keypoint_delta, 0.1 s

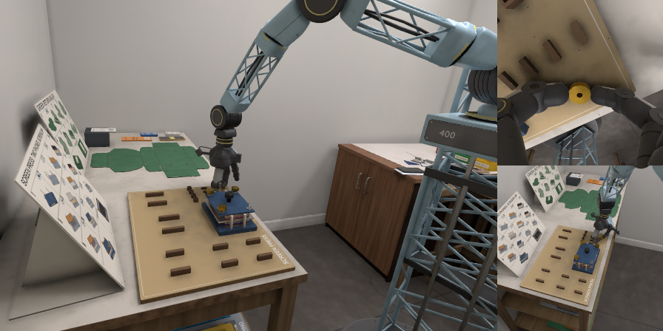R -60 458 1025, 0 100 0, 20 0 98, 23, tips 0 -25 158, 30 122 159, 0 22 159, -30 122 159. Camera 472, 3 32 95, 100 -9 0

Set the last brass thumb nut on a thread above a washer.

R500497500501500505499500495t500503499i500493506m500497499r500492506
